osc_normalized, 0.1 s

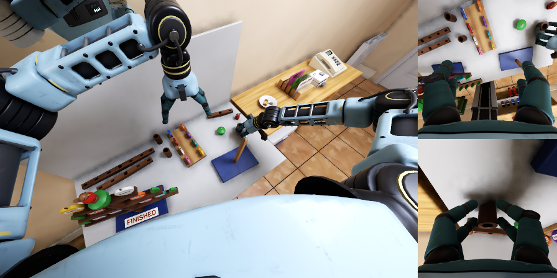R 483 -296 33, 41 20 -89, -43 90 0, 29, tips 19 -23 130, 19 22 131, -19 26 131, -19 -25 131. L 411 -19 333, 0 0 -100, 0 -100 0, 112, tips 19 66 131, 19 -66 131, -19 -66 131, -19 66 131. Base. Head -14 60. Camera 119 -18 661, 48 -12 -87, -24 -97 0

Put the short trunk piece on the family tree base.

[-0.003, 0.001, 0.038, 0.000, 0.000, 0.000, 0.43, 0.000, 0.000, 0.000, 0.000, 0.000, 0.000, 0.000, 0.000, 0.000, 0.000, 0.000, 0.000, 0.000, 0.000, 0.000, 0.000, 0.000, 0.000, -1.00, 0.000, 0.000, 0.000, 0.000, 0.000, 0.000, 0.000, 0.000, 0.000, 0.000, 0.000, 0.000, 0.000, 0.000, 0.000, 0.000, 0.000]
